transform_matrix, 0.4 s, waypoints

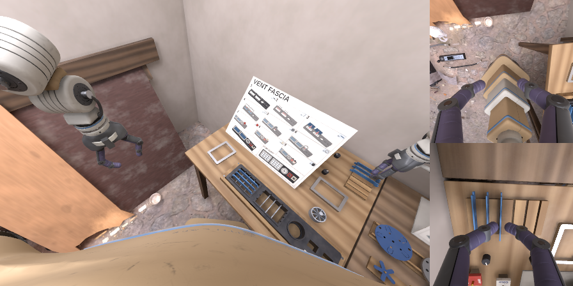R 376 -623 61, 0 1 -100, -72 69 1, 9, tips 0 -13 146, 0 13 147. L 294 297 210, 0 0 -100, 67 -74 0, 50, tips 0 34 146, 0 -33 147. Base. Camera 91 4 607, 58 5 -81, 8 -100 0
right matrix: -0.694 -0.720 -0.004 0.376 -0.720 0.694 0.012 -0.623 -0.006 0.011 -1.000 0.061; gripper: 0.009; thumb: 0.000 -0.013 0.146; index: 0.000 0.013 0.147
left matrix: 0.740 0.673 -0.001 0.294 0.673 -0.740 0.003 0.297 0.001 -0.003 -1.000 0.210; gripper: 0.050; thumb: 0.000 0.034 0.146; index: 0.000 -0.033 0.147
base: 0.000 0.000 0.000

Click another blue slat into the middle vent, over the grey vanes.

right matrix: -0.692 -0.722 0.001 0.379 -0.722 0.692 0.000 -0.620 -0.001 -0.001 -1.000 0.029; thumb: 0.000 -0.013 0.147
left matrix: 0.740 0.673 -0.002 0.293 0.673 -0.740 0.002 0.297 0.000 -0.003 -1.000 0.210
